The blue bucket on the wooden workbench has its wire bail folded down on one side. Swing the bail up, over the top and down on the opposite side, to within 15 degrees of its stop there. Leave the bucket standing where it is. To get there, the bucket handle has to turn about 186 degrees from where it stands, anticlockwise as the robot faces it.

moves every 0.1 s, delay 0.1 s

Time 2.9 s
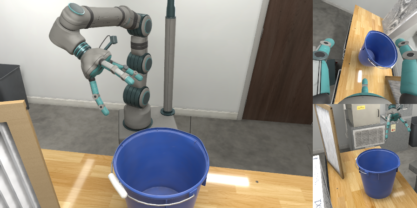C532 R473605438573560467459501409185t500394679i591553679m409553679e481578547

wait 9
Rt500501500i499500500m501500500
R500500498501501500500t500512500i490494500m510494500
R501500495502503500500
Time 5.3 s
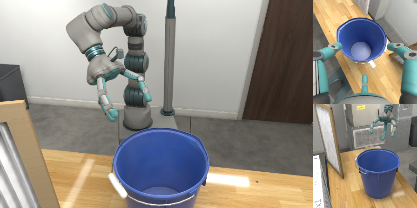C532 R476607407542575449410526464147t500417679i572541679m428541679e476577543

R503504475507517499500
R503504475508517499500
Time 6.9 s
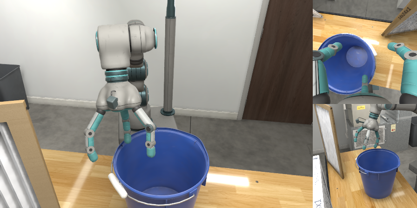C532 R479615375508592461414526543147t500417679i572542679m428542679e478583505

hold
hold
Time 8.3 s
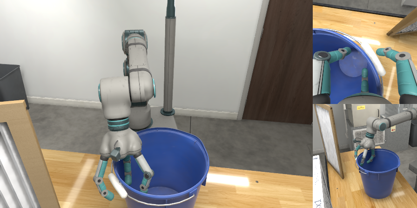C532 R479650368509592461413526542070t500450679i536521674m464521674e478584502

R499502501t500512492i490494485m510494485
Rt500511488i497498493m503498493
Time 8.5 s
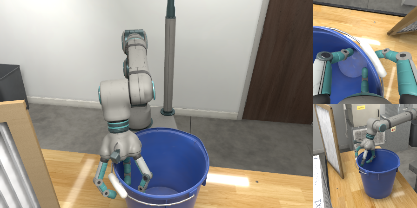C532 R479650368509592461413526542055t500458674i530517664m470517664e478584503

R500500500t500511486i497498494m503498494
Rt500508494i498499498m502499498
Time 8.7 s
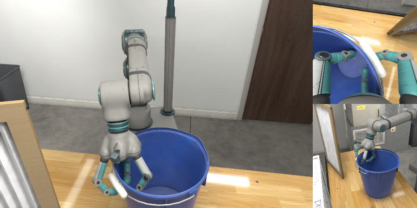C532 R479650368509592461413526542050t500465665i530517662m470517662e478584503

Rt500501503i495497496m505497496
Rt500499502i499500499m501500499
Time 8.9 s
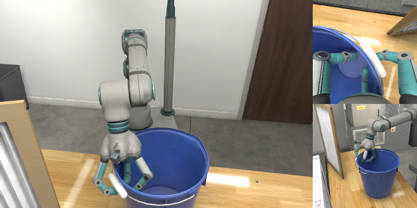C532 R479650368509592461413526542046t500466666i528516661m472516661e478584503

Rt500501496i500500499
R500498500t500501497i499499499m502499499
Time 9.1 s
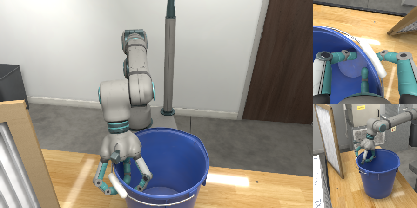C532 R479650368509592461413526542045t500466664i528516660m473516660e478584503

R499494500t500500498i501501500m499500500
R499486500500501501500t500501497
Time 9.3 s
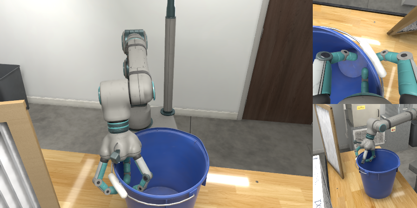C532 R479648368509592461413526542045t500466664i527516660m473515660e478584503

R499478500t500501497m498501501
R499470500i501500501
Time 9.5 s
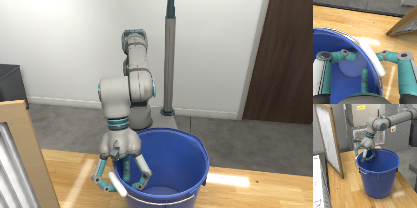C532 R479645368508592461413526542046t500467662i528517661m472516660e478584503

R500465501499500500500t500500499
R505460504
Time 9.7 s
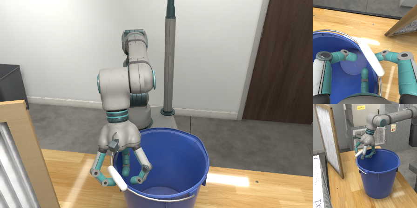C532 R479637368508592461413526542046t500467661i529517661m472516661e478584503

R510458507
R515459510500500501500
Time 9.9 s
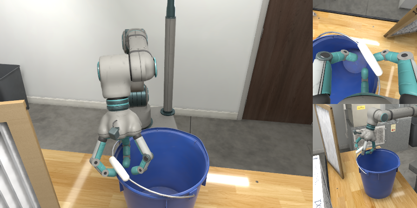C532 R481626370508591460413526542047t500467661i529517662m472516661e479584503

R519460513
R523463516
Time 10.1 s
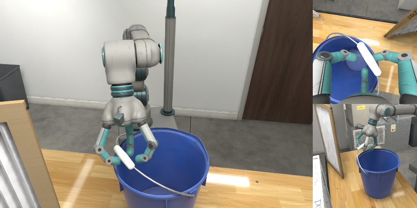C532 R485619373507591460413526542047t500467661i529517662m472516661e480583504

R526468518500499500500i500499499
R530473521
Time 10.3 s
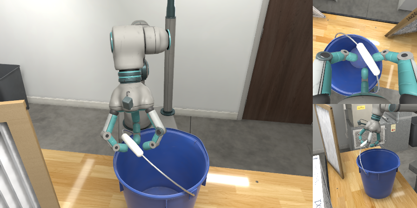C532 R492610378508591460413525542046t500467661i529516661m472516661e481582506

R533478523i499499499
R535485525
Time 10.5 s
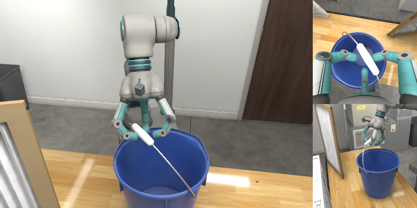C532 R498607382507591460413525542046t500467661i529516661m472516661e482581509

R536493525501499499500i499500500
R536503525
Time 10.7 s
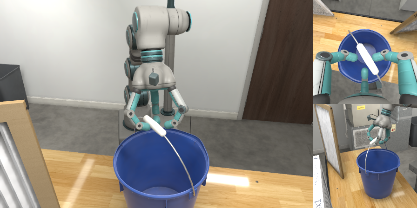C532 R508605388508591460412526541046t500467661i528516661m472516661e483580514

R536511525502499498500
R534517524
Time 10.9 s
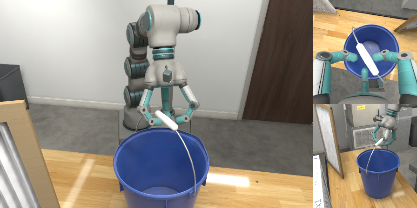C532 R514607393509592461413526541046t500467661i528516661m472516661e483579518

R532523523
R530528521501500499500
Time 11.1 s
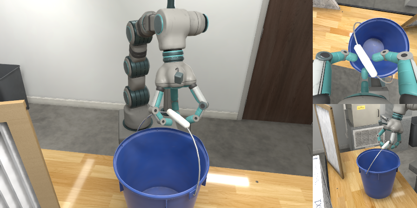C532 R523614399509592462413526541046t500467661i528516661m472516661e482579523

R527531519
R523535516
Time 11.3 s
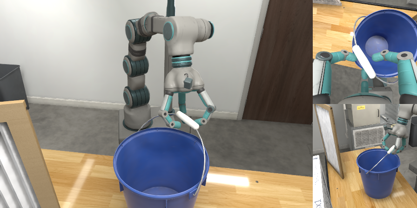C532 R527619402510592462413526541046t500467661i528516661m472516661e481578526

R520537514
R516538511500500501500
